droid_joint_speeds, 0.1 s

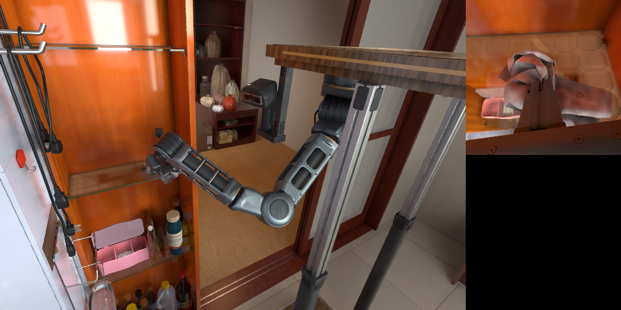R joints -109 50 51 94 -75 -85 -151, 601 557 1140, 73 -1 -68, 9 -99 11, 3. Torso joints 494. Camera -186 720 1589, 76 -47 -45, -50 -86 5

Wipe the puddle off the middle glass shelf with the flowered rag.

[0.04, -0.08, 0.03, 0.17, 0.09, 0.00, -0.16, 1.00, 0.000]
